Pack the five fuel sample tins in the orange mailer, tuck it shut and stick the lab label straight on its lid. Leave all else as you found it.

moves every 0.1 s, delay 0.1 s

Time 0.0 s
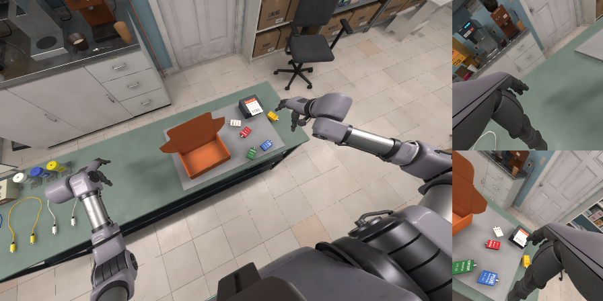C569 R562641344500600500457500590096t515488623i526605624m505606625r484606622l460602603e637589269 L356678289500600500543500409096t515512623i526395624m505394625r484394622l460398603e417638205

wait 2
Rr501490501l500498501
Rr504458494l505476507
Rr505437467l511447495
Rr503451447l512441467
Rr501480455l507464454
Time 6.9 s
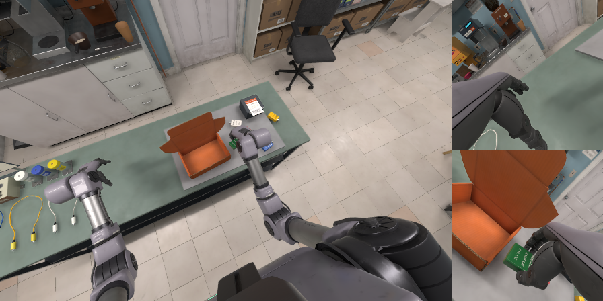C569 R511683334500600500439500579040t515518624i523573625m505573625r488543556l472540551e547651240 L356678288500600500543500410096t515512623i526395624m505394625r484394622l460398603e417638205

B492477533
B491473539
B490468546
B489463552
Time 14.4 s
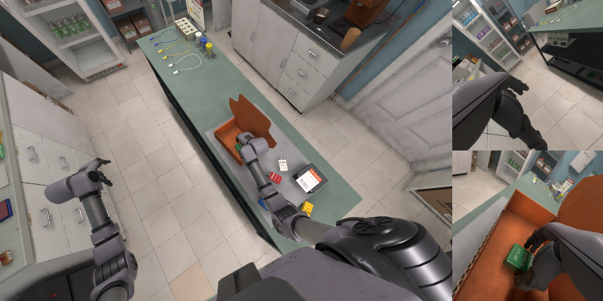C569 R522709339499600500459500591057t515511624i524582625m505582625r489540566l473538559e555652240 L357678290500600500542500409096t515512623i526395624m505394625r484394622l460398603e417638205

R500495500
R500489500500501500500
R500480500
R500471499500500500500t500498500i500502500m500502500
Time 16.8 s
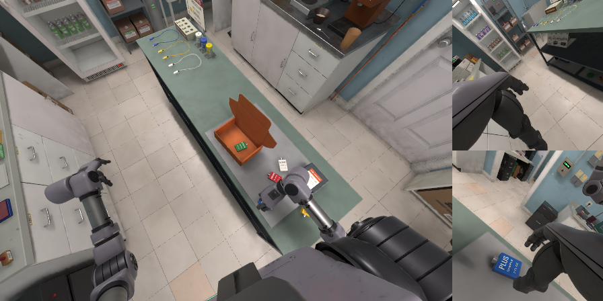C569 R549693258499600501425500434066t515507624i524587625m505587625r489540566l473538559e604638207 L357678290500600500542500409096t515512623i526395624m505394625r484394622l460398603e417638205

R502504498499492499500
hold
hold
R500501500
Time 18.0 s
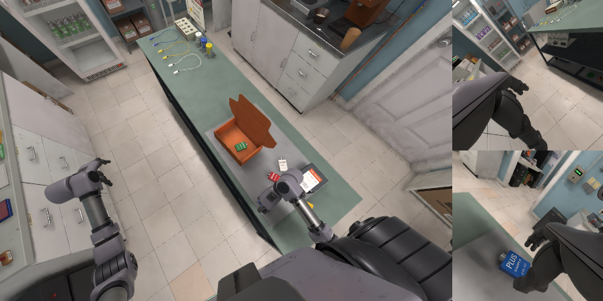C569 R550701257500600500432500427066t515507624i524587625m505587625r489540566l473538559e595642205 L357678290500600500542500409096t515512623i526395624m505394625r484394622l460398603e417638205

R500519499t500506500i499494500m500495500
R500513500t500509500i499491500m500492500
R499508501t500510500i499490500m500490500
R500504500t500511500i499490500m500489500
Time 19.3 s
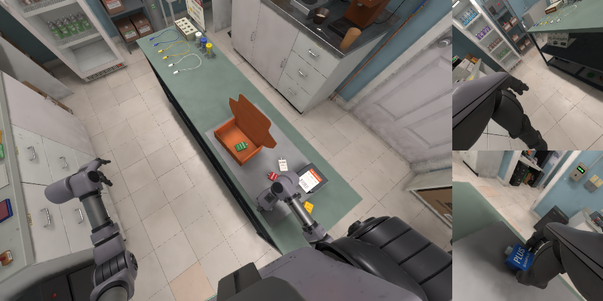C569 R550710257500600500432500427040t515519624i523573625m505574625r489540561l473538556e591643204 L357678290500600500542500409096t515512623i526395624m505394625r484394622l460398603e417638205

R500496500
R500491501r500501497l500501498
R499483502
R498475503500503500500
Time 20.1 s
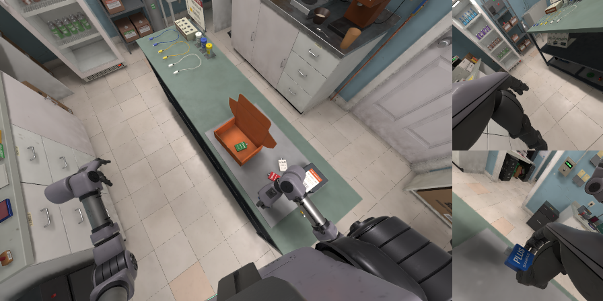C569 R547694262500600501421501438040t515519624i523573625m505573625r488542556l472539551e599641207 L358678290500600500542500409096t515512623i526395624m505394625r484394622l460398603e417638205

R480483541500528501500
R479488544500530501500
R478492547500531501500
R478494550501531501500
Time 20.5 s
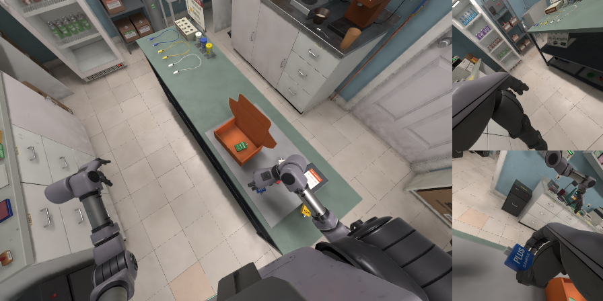C569 R538686280499600501403500477040t515519624i523573625m505573625r488542556l472539551e600643217 L357678290500600500542500409096t515512623i526395624m505394625r484394622l460398603e417638205

R478495551501530501500
R477494551501531501500
R476493552501531501500
R477493550501530501500
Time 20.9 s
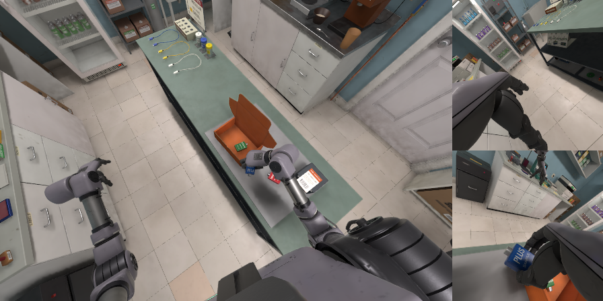C569 R528684302498600502403498523040t515519624i523573625m505573625r488542556l472539551e585649224 L357678290500600500542500409096t515512623i526395624m505394625r484394622l460398603e417638205

R478493550501530501500
R478492550501531501500
R479493548501530501500
R479495548500531500500
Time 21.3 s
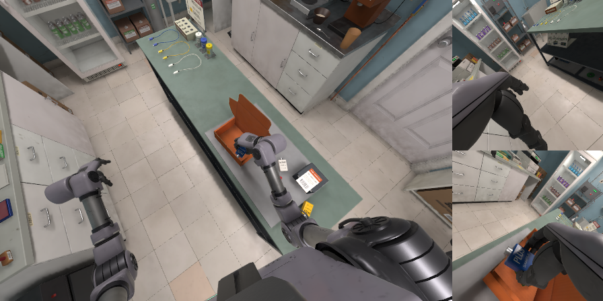C569 R518680327497600503427495568040t515519624i523573625m505573625r488542556l472539551e558653235 L357678290500600500542500409096t515512623i526395624m505394625r484394622l460398603e418638205

R481500547500531500500
R483504546499530500500
R486510543498528499500
R489514537498524498500
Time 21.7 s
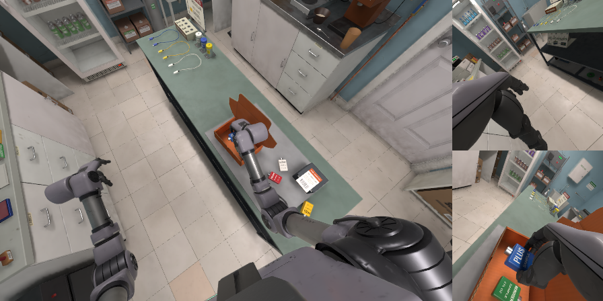C569 R511681345497600502459497591040t515519624i523573625m505573625r488542556l472539551e545650244 L357678290500600500542500409096t515512623i526395624m505394625r484394622l460398603e418638205

R493515527498518498500
R496513518499513498500
R498508509500507498500
hold
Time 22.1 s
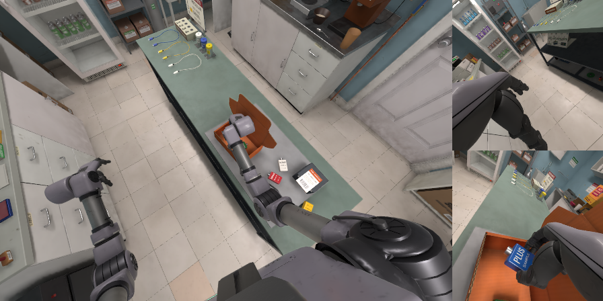C569 R509686355499600500483500598040t515519624i523573625m505573625r488542556l472539551e538646254 L357678290500600500542500409096t515512623i526395624m505394625r484394622l460398603e417638205

R500502500
hold
hold
hold
R500503500
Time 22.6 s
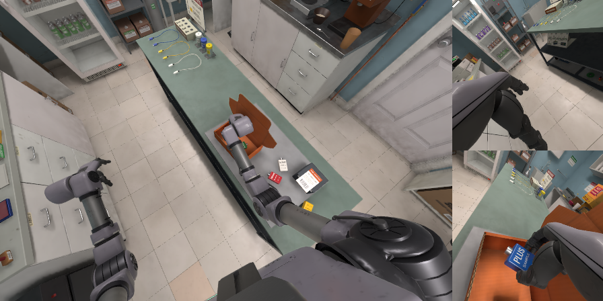C569 R509687355500600500483500599040t515519624i523573625m505573625r488542556l472539551e537646255 L357678290500600500542500409096t515512623i526395624m505394625r484394622l460398603e417638205

R500509499
R500517499500501500500
R501524499
R501529500
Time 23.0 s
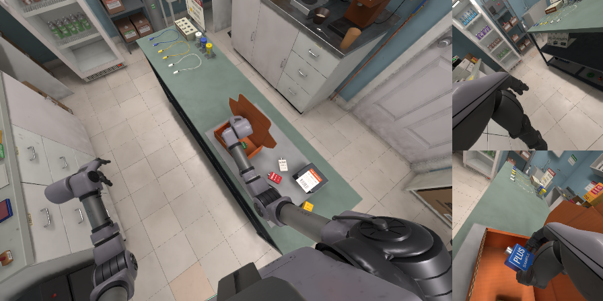C569 R509692355500600500484500599040t515519624i523573625m505573625r488542556l472539551e538646254 L357678290500600500542500409096t515512623i526395624m505394625r484394622l460398603e417638205

R500532500
R500529500
R500523500t501521496m500491498r500501499l500501500
R500515500
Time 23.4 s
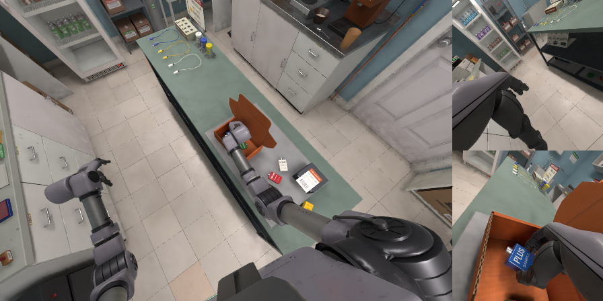C569 R509705355500600500484500599040t515519624i523573625m505573625r488542556l472539551e539646255 L357678290500600500542500409096t515512623i526395624m505394625r484394622l460398603e417638205

R500509500t501516497i500492498m500493498
R500504500t501505499i500497499m500497499r500500501
Rt501499500i500501500m500500499r500499501l500499500
hold
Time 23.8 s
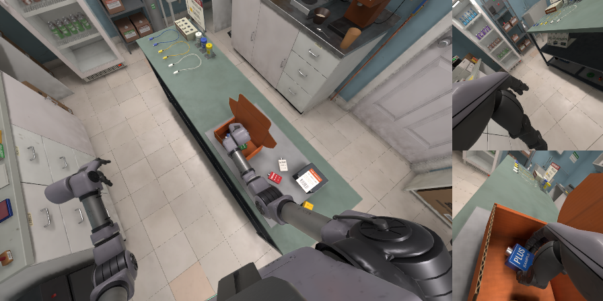C569 R509709355500600500484500599041t514518624i523574625m505574625r488543556l472540551e539646256 L357678290500600500542500409096t515512623i526395624m505394625r484394622l460398603e417638205

Rt500499500i500501500m500501500
Ri500501500m500501500
Rt500498500i500503500m500503500
Rt500494500i501506500m500506500r500499503l500499502
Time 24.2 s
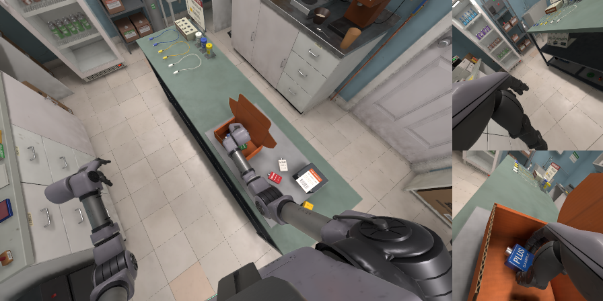C569 R509709355500600500484500599045t515516624i523575625m505576625r488542557l472539551e539646256 L357678290500600500542500409096t515512623i526395624m505394625r484394622l460398603e417638205

Rt500495500i501506500m500506500r500499505l500499504
Rr500498506l500499505
Rr500499505l500499505
Rr500500504l500499504
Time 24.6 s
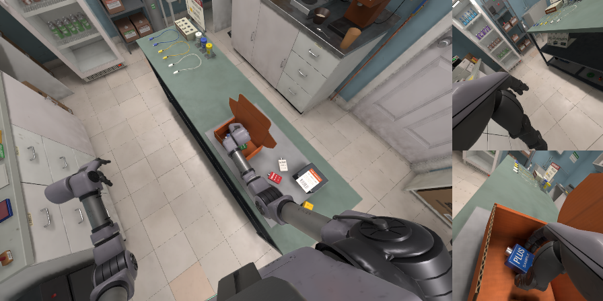C569 R509709355500600500484500599056t514511624i524582625m505582625r489540562l473538556e539646256 L357678290500600500542500409096t515512623i526395624m505394625r484394622l460398603e417638205

Rr500500503
Rl500500502
hold
hold
R500496500
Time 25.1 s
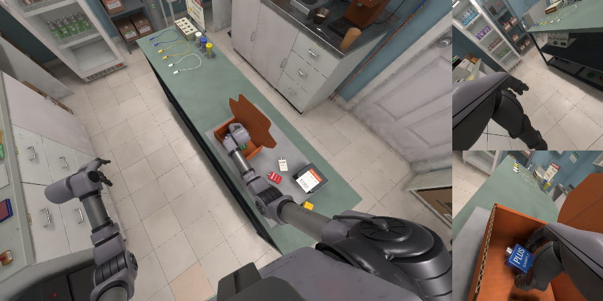C569 R509709355500600500484500599056t514511624i524582625m505582625r489540566l473537560e539646256 L357678290500600500542500409096t515512623i526395624m505394625r484394622l460398603e417638205

R500491500
R500482500
R500473500t501499500i500502500m500502500
R501467497500498499500t501495500i501505500m500505500
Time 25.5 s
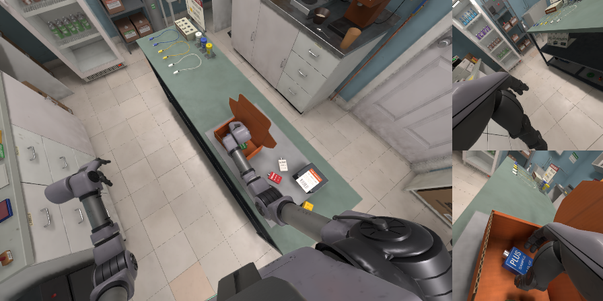C569 R509703355500600500484500599056t514511624i524582625m505582625r489540566l473537560e539646255 L357678290500600500542500409096t515512623i526395624m505394625r484394622l460398603e417638205

R503465491499494498500
R508471481499489498500
R515479472499483497500
R524487463499477497500
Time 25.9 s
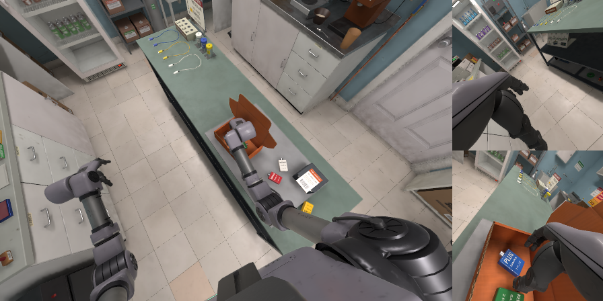C569 R512689349502600500472501596065t515507624i524587625m505587625r489540566l473537560e540648251 L357678290500600500542500409096t515512623i526395624m505394625r484394622l460398603e417638205

R530494458500474499500
R535499458500473500500
R539501458500471501500
R541502459501471502500
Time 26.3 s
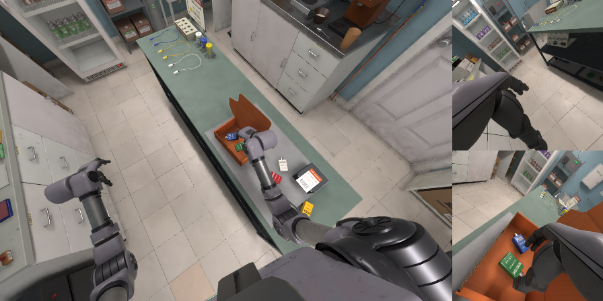C569 R525687332504600502438501579066t515506624i524587625m505587625r489540566l473537560e556652238 L357678290500600500542500409096t515512623i526395624m505394625r484394622l460398603e417638205

R542502459502471502500
R542502460501471502500
R542502462501470501500
R544502467500471500500
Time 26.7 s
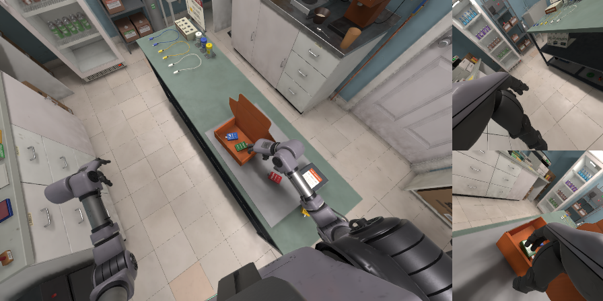C569 R542687315501600506411498545066t515506624i524587625m505587625r489540566l473537560e593647230 L357678290500600500542500409096t515512623i526395624m505394625r484394622l460398603e417638205

R547504473499472500500
R550507485498476499500
R551510496497481499500
R548511505496487499500
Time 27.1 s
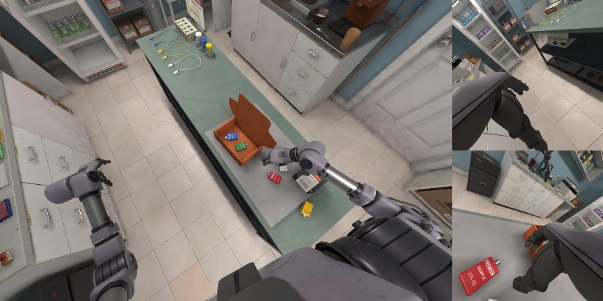C569 R562690305500600505400500507066t515506624i524587625m505587625r489540566l473537560e629620238 L358678290500600500542500409096t515512623i526395624m505394625r484394622l460398603e417638205

R542511510496491500500
R533510511497494500500
R521507509498497500500
R511504504
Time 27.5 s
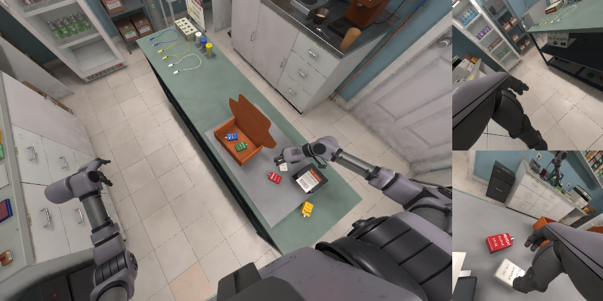C569 R579694308500600501400500495066t515506624i524587625m505587625r489540566l473537560e637606250 L357678290500600500542500409096t515512623i526395624m505394625r484394622l460398603e417638205

hold
hold
hold
R500503500
R501508500
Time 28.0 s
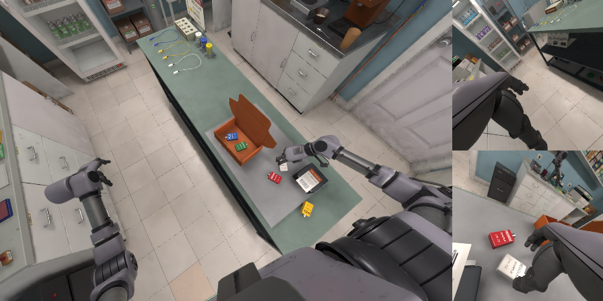C569 R581695309500600500400500494066t515506624i524587625m505587625r489540566l473537560e636607250 L357678290500600500542500409096t515512623i526395624m505394625r484394622l460398603e417638205

R502514500500501500500
R502519500500502500500
R502523500500502500500
R502524500t500503500i500498500m500498500
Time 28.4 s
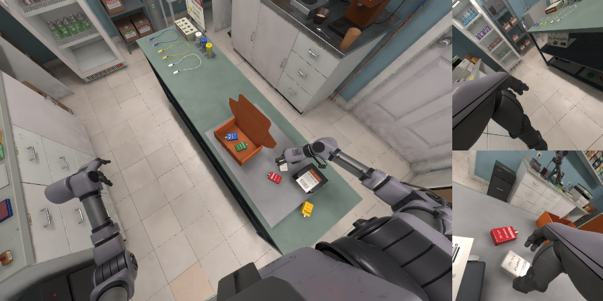C569 R581700309500600500400500496066t515506624i524587625m505587625r489540566l473537560e633613248 L357678290500600500542500409096t515512623i526395624m505394625r484394622l460398603e417638205

R500520500t500506500i499494500m500495500
R500514500t500509500i499491500m500492500
R500509500t500510500i499490500m500490500
R500504500t500511500i499490500m500489500
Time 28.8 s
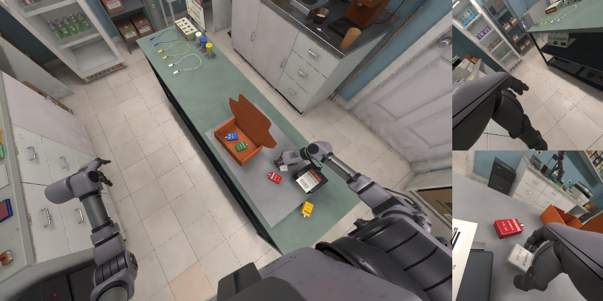C569 R582709309500600500400500497052t515513624i523579625m505580625r489540566l473537560e626623245 L357678290500600500542500409096t515512623i526395624m505394625r484394622l460398603e417638205

Ri500495500m500495500
Rt500499500i500499500m500501500
Rt500506499i500497499m500498499r500500499l500500499
Rt501514497i499493499m500493498r500500497l500500497
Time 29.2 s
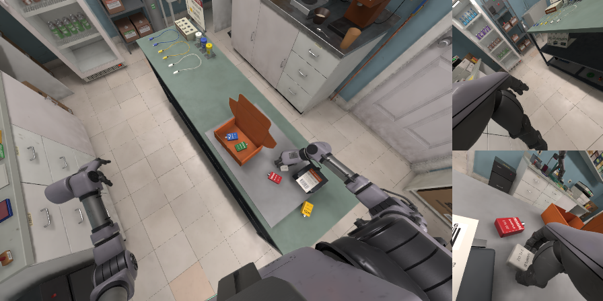C569 R582710309500600500400500497043t515518625i523575625m505575625r489540566l473537560e626624245 L358678290500600500542500409096t515512623i526395624m505394625r484394622l460398603e417638205

R500500500500501500500t501520496i499491499m500491498
Ri499491498m500491498r500500497l500500497
Rt502520496i499488498m500489498r500500497l500500498
Rr500500497l500500498
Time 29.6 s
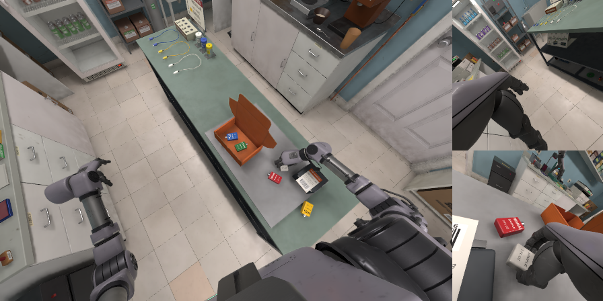C569 R582710309500600500400500497040t515519624i523574625m505574625r489540563l473538557e626623245 L357678290500600500542500409096t515512623i526395624m505394625r484394622l460398603e417638205

Rr500500497l500500498
R500497500m500490497r500501497l500501498
R500492500
R500483500r500501498l500501498
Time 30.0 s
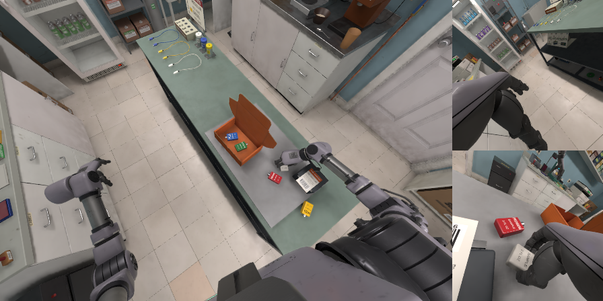C569 R582710309500600500400500497040t515519624i523573625m505574625r489540559l473538554e626623245 L357678290500600500542500409096t515512623i526395624m505394625r484394622l460398603e417638205

R497476499501501500500
R490471497502504500500
R480470493503507502500t502521495r500501499l500501499
R468473490504511504500
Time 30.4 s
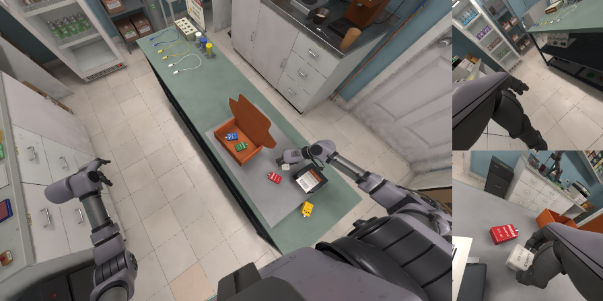C569 R580700308500600501400500500040t515519624i523573625m505573625r488541557l473539552e633613246 L358678290500600500542500409096t515512623i526395624m505394625r484394622l460398603e417638205

R459479490503514505500
R450484494503517505500
R449488502502519505500
R449490512500522504500
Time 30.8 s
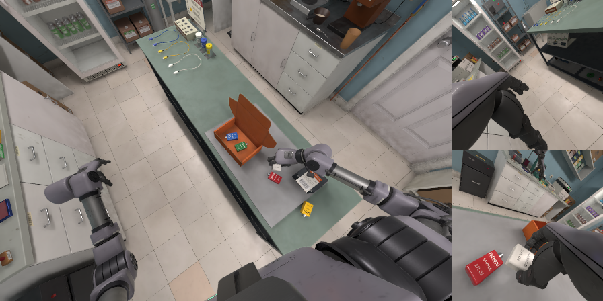C569 R563690305495600507402494520039t515519624i523573625m505574625r488542556l472540551e634614238 L358678290500600500542500409096t515512623i526395624m505394625r484394622l460398603e417638205

R452491521499523502500
R454491527499525501500
R456491533499527499500
R461493538497527498500
